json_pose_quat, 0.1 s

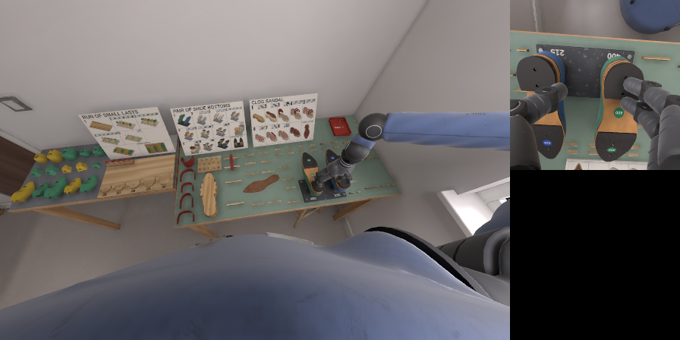R 489 -384 167, 1 1 -100, -14 99 0, 76, tips 0 -50 177, 15 49 178, -15 49 178. Base. Camera 121 -10 942, 49 0 -87, -1 -100 -1
{"arm": {"position": [0.489, -0.384, 0.167], "rotation": [0.007, -0.070, 0.998, 0.002], "gripper": 0.076, "thumb": [0.000, -0.050, 0.177], "index": [0.015, 0.049, 0.178], "middle": [-0.015, 0.049, 0.178]}, "base": [0.000, 0.000, 0.000]}

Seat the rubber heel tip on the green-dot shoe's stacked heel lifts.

{"arm": {"position": [0.486, -0.387, 0.155], "rotation": [-0.002, -0.069, 0.998, 0.000], "gripper": 0.078, "thumb": [0.000, -0.051, 0.177]}}
